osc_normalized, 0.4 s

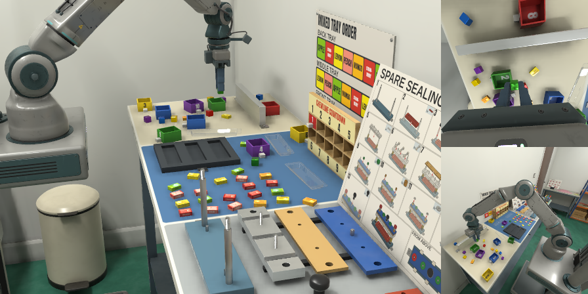R 589 259 85, 0 0 -100, -4 -100 0, 17. Base. Camera 205 -1472 558, 20 91 -36, 97 -22 -3

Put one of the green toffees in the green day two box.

[-0.013, 0.185, -0.034, -0.008, -0.010, 0.075, 0.78, 0.000, 0.000, 0.000]
